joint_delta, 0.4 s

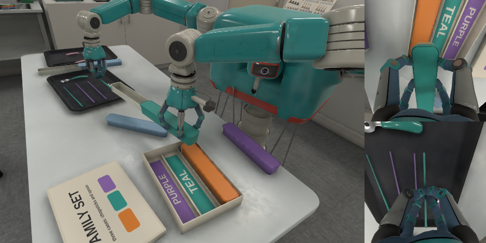R joints 66 95 -70 91 101 -77 -120, 439 -550 55, 1 0 -100, -65 76 -1, 1, tips 0 -6 123, 7 0 123, 0 8 122, -8 0 123. L joints 111 25 -92 79 -69 76 117, 473 -9 101, 0 -1 -100, 72 70 -1, 56, tips 0 35 122, 35 0 122, 0 -35 123, -35 0 122. Torso joints 300. Base. Camera 825 326 455, -60 -56 -57, -71 70 6

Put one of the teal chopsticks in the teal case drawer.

R570511548517511386535499t500515490i479500485m500480486r522500484 L499500500500499498500485t500473489i463502482m501538482r537502481 B500500500
